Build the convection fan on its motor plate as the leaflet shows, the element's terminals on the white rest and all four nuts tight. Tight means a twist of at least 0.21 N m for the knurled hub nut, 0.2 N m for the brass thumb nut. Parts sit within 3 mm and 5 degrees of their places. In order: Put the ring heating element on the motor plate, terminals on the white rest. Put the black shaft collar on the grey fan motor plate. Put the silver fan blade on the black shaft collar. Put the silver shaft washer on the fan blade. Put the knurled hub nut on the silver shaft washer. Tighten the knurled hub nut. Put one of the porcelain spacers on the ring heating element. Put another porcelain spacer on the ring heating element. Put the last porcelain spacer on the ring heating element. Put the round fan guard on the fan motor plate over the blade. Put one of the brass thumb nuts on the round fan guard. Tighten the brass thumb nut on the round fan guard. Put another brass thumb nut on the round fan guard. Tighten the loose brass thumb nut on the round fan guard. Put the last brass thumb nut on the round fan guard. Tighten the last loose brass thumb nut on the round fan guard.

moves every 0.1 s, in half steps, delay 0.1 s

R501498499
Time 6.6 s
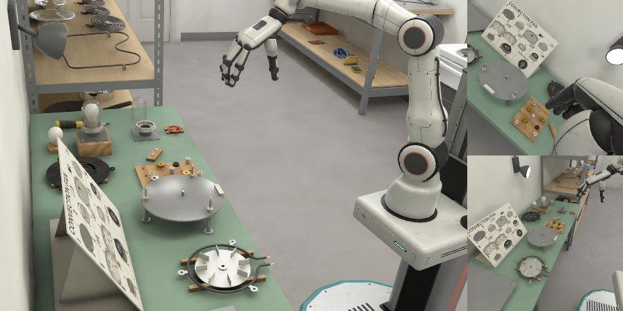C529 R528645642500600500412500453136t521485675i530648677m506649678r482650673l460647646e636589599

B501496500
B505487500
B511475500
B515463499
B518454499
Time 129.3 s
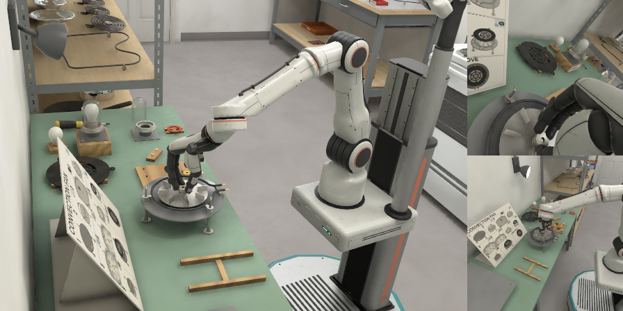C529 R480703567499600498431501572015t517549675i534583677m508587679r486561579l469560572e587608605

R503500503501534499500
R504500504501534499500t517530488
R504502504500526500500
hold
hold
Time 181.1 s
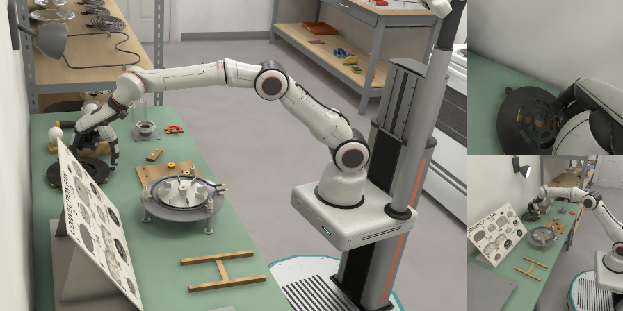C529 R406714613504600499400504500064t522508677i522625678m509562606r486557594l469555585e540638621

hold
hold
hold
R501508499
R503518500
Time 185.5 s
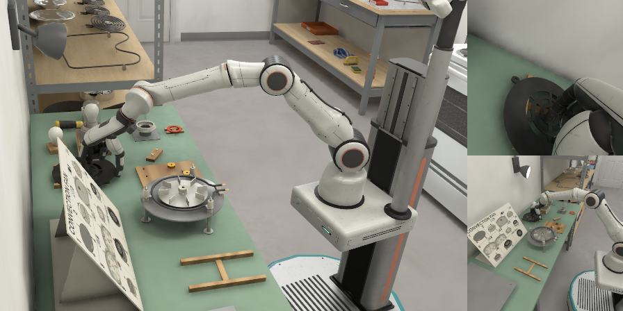C529 R411724614502600500400502501049t522519677i521617678m509562598r486557587l470557578e543634621

Rt500518498m500500496r500501496l500501497
Rm500500496r500501496l500501497
Rm500501496l500501497
Rr499502498
Rm500502498
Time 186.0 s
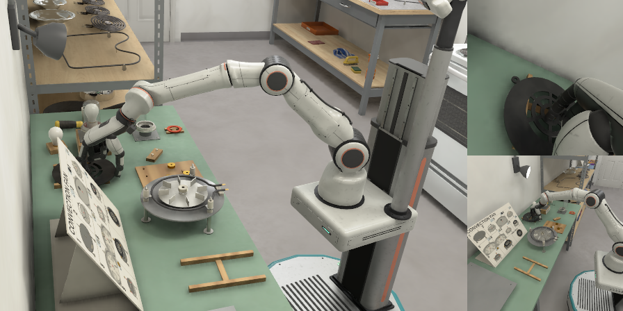C529 R411724614502600499400502501049t521519677i521616678m509562591r486558581l469559574e543634621

hold
Rr500502499
R501494501
R501490501
R503482500
R501476499
R501476499
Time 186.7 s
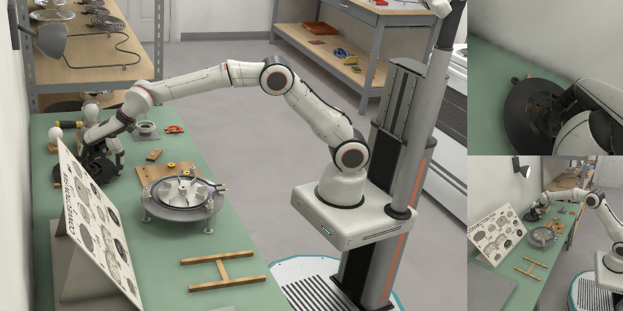C529 R411722614502600499400502501050t521519677i521616678m509564589r486561580l469559572e544633621

R503476500
R503476500
R500476500
R500484500
hold
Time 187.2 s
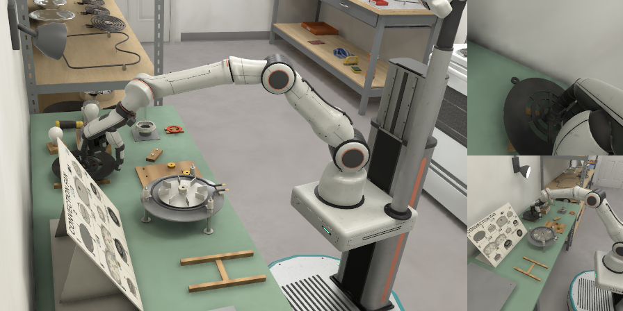C529 R411718614502600500400502501050t521519677i521616678m509564589r486561580l469559572e544633621

hold
R503468500
R503438500
R501408499t500517498i502481498
R503400500
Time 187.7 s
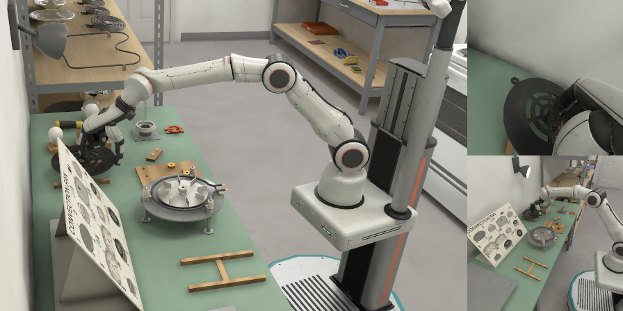C529 R411711614502600499400502501050t521519677i521616678m509564589r486561580l469559572e545631621

R504392498500498500500
R508388497
R514388494500494500500
R522388491500490500500
R534396485500486500500
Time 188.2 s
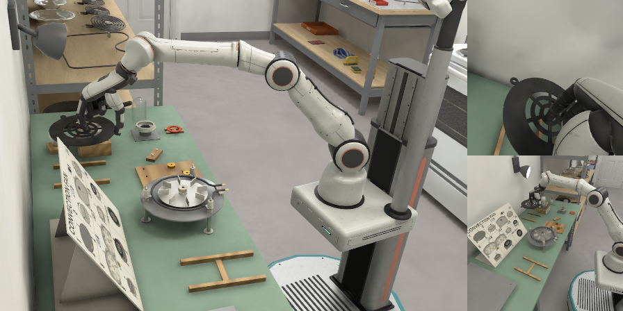C529 R413680613502600500400502498050t521518677i521616678m509564589r486561580l469559572e548629621

R543400480499482501500
R557408474497478500500
R573418470499472499500i502483498
R584436464499466499500
R591450459499464499500
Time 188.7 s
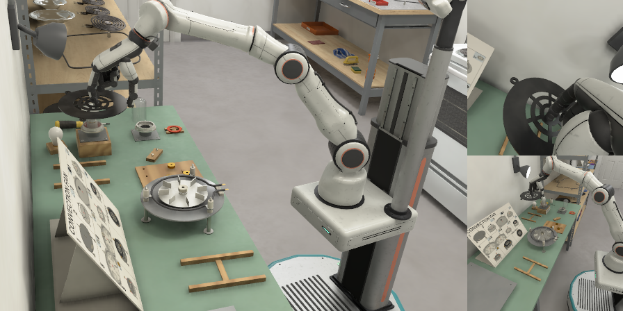C529 R428656607502600500403502477050t521518677i522616678m509564589r486561580l469559572e559620621

R598468458497460497500
R599482456497458497500
R601494455497458497500
R604502455496460496500
R601516458496460496500
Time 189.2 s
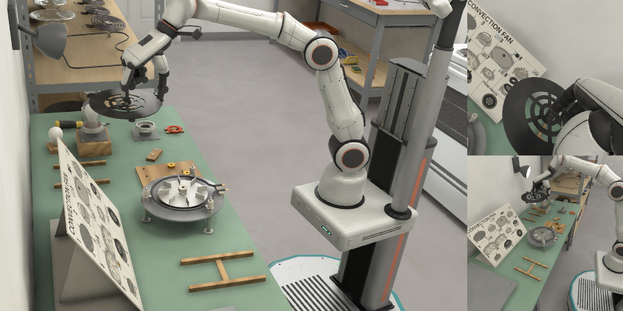C529 R451650596502600500416501446050t520518677i522615678m509564589r486561580l469559572e575611621

R598530458496460496500
R590546461497462497500
R583560465498466496500
R570576470497472494500t502517498i500483499
R557590474497476494500
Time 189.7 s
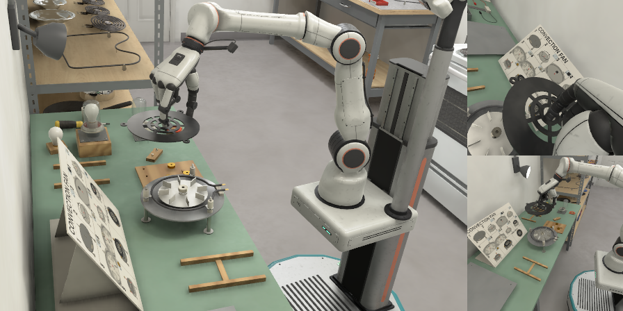C529 R477662584503600500442502419050t520518677i522615678m509564589r486561580l469559572e594605621

R545598482497482497500
R534598488497488497500
R521590492499492499500
R511578497
R507558498
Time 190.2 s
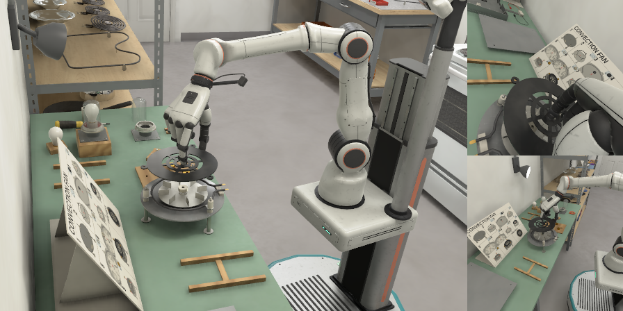C529 R486688580505600500453502412050t522518676i521616678m509564589r486561580l469559572e595605621

R506544500
R503520500
R501504501
hold
hold
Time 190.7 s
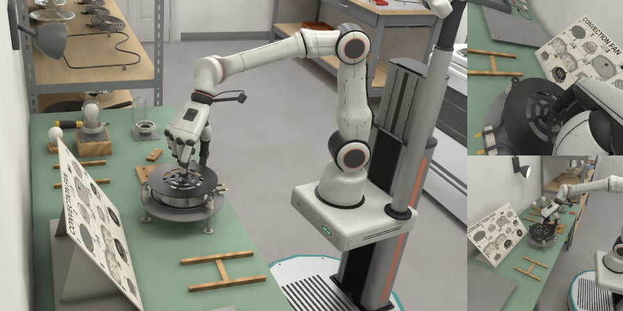C529 R487696580505600500453502412050t522518676i521616678m509564589r486561580l469559572e594605621

hold
R501500501
R503502503499498501500
R503504503
R503504503
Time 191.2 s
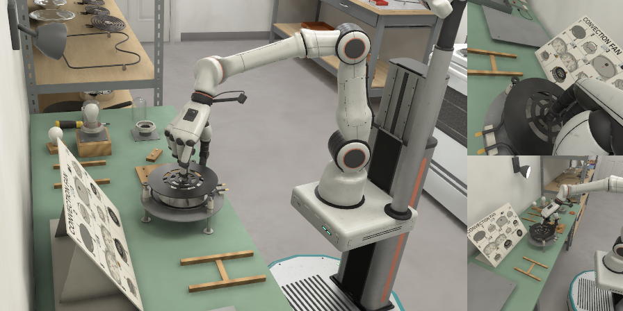C529 R487696580505600500453502412050t522518676i521616678m509564589r486561580l469559572e594605621

R501504501
R501504501
R501502501
R501502501
R500502500
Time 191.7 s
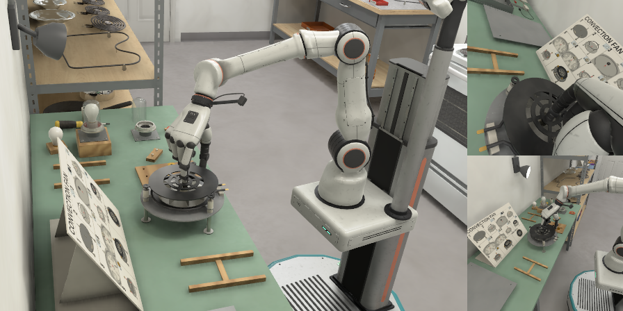C529 R487698581505600500453502412050t522518676i521616678m509564589r486561580l469559572e593605621

R500504500
hold
Rt500518498
hold
hold
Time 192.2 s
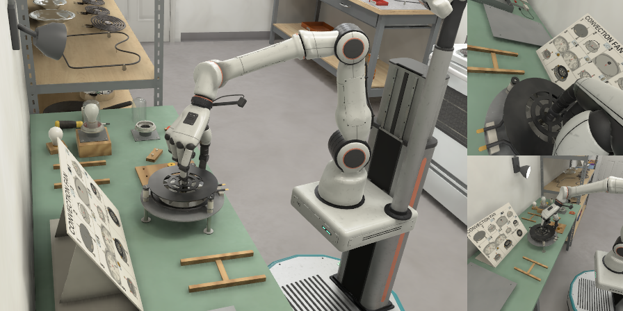C529 R487699581505600500453502412050t521518676i521616678m509564589r486561580l469559572e593605621

R501500501t500509500i501491500
Rt501500500i500499500
Rt501499500i500501500
Rt500499500i500502500
Rt500499500i500502500
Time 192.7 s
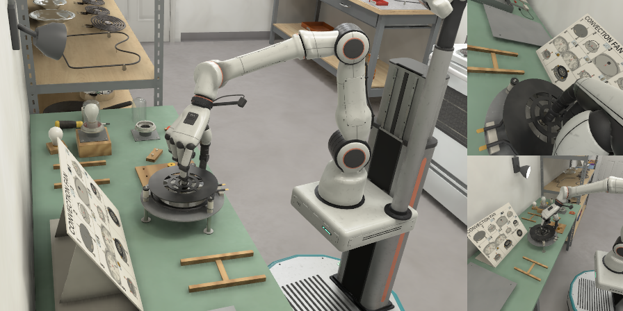C529 R487699581504600499453501412053t522516677i521617678m509564589r486561580l469559572e593605621

Rt500498500i500503500
Rt500492500i500509500m500499506r500497504l500498504
Rt500492500i500511500m500499508r500496505
Ri500507500m500500508r500498509l501497508
Ri500503500m500500508r500499505l501499505
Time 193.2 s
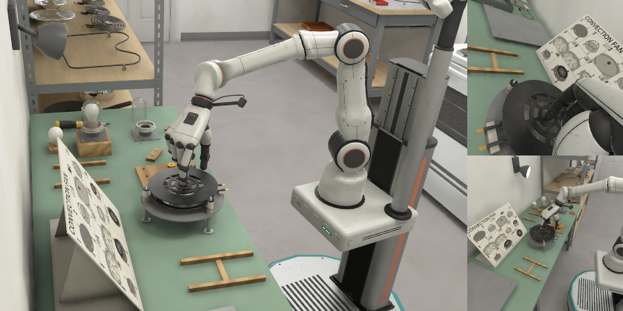C529 R487699581504600499453501412062t522510677i521624678m509563595r486558583l469557575e593605621

R501498499i500503499m500499507r500500503l500500504
Rm500499506r500500503l500500502
Ri501504499r500500503l500500502
Ri501500500r500500503l501500502
Ri500498500r500500503l501500502
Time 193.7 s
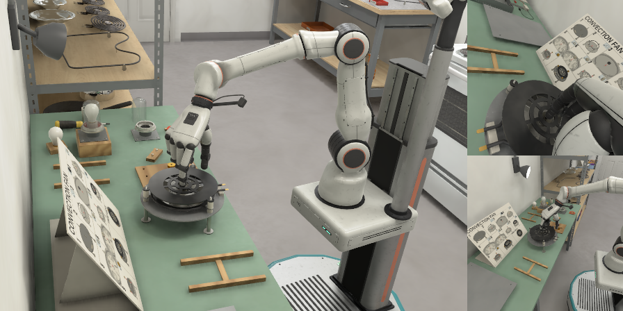C529 R487699581504600499453501412066t522507677i521627678m509562605r486557591l469556582e593605621

hold
Rl500499501
Rl500499501
hold
R501492501
R501480501
R501468501
R501460501
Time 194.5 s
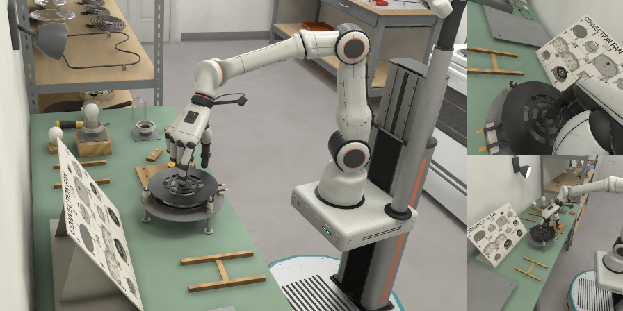C529 R487696581504600499453501412065t522507677i521625677m509562605r486557593l469555585e594605621

R503466500
R500482500
R500496500
hold
hold
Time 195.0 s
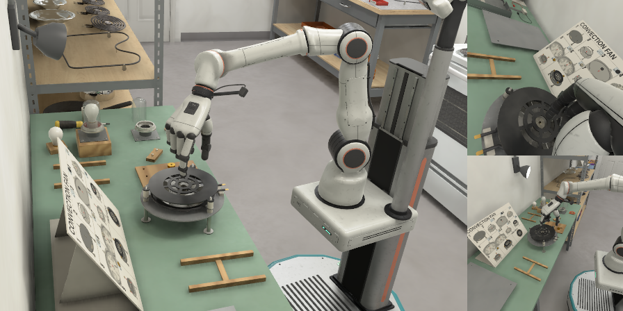C529 R487691581504600499453501412065t522507677i521625677m509562605r486557593l469555585e595605621

Ri500501501m500500501
Rt500495501i503507502m499501517
Rt500486501i507515501m498513545
Rt500481499i508515500m499552565
Rt500484498i509514498m501582552
Rt500491498i506508498m502571524
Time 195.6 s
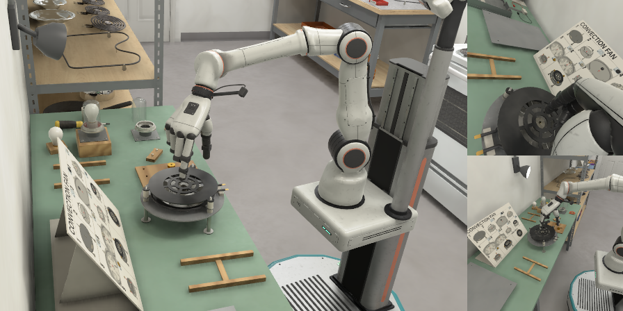C529 R487691581504600499453501412106t521491677i529643679m507593667r486557593l469555585e595605621

Rm502533502
Rm501511499
hold
R500498506t500506501i500491501m500494500
R497498511500504500500t500511501i500486501m500488500
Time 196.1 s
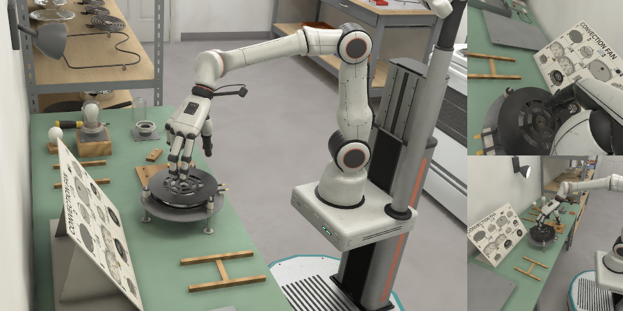C529 R487691581504600499453501412136t521485675i534648677m509648678r486557593l469555585e595605621

R495498517500506500500t500513501i500486501m500488500
R495498520500508500500t500512500i500489500m500488500
R491498524501508501500t500512500i500489500m500488500
R491500527501510501500t500512500i500489500m500488500
R490500531500512500500t500512500i500489500m500488500
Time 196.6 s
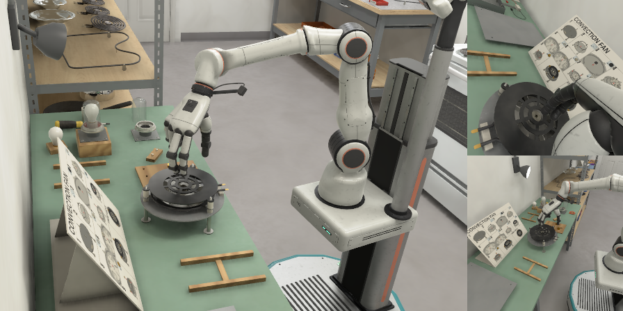C529 R485691586504600499448502415100t522505677i534626678m509627678r486557593l469555585e596605622

R488500536500512500500t500511500i500489500m500488500
R485500539500514500500t500510500i500489500m500488500
R485500539501516501500t500510500i500488500m500488500
R484500540501516501500t500510500i500488500m500488500
R485500539501514501500t500509500i500487500m500488500
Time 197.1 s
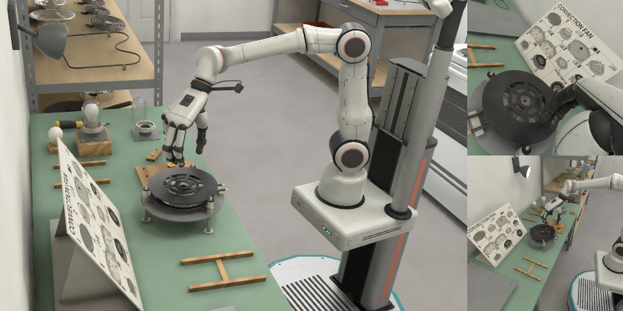C529 R481691595504600499438501422068t522520677i534610678m509610678r486557593l469555585e596605622

R486502541501514501500t500509500i500489500m500489500
R487504540501514501500t500510500i500494500m500495500
R486506541501516501500t500505500i500499500m500499500
R485506539501516501500t500503499i500497499m500497499r500500499l501500499
R484506540501516501500t500501500i500499500m500498500r500500501l501500500
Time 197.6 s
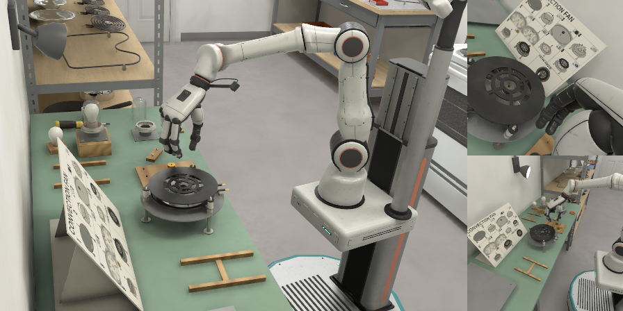C529 R476693607503600498426501432040t522534677i534596678m509597678r486557593l469555585e595605624

R484508540501514501500t500501500i500499500m500499500
R486510541501514501500t500507499i500497499m500498499r500500498l500501499
R487512540501516501500t500502500i500500499m500500501r499500500l500501500
R487514537501516501500t500502500i500499500m500499500
R487516537501514501500t500506499i500498500m500497499r500500498l500500498
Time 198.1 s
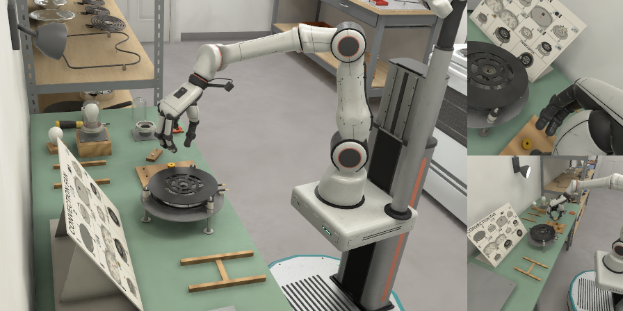C529 R472695617503600498418501443033t522539676i534592677m509594677r486557593l470556584e593605625

R487518537501512501500t500501500i500501501m500499500r500500501l500499500
R487520534501514501500t500499501m500501501r500500501
R488524533501514501500
R489526529501510501500
R492528526501508501500m500501500
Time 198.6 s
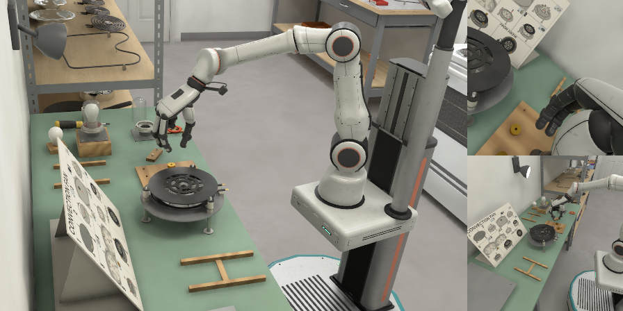C529 R468701626502600498411501454034t522539677i534594678m509594678r486557594l469555584e590606627

R493530521501508501500
R495530517501508501500
R497528511
R497526509500504500500
R499524507
